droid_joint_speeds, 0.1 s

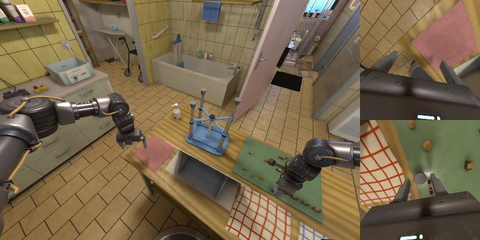R joints 80 71 -122 113 -56 -18 78, 332 -480 49, -3 -4 -100, 77 -64 0, 52. L joints 84 26 -106 82 -71 -3 146, 563 227 108, 0 0 -100, 0 -100 0, 110. Torso joints 715. Base. Camera 132 -4 729, 71 -3 -71, -5 -100 0

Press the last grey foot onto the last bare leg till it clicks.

[-0.19, -0.07, -0.02, -0.18, 0.22, -0.02, -0.13, 0.52, 0.00, 0.00, 0.00, -0.01, 0.00, 0.00, 0.00, 0.00, 0.000, 0.000, 0.000, 0.00]
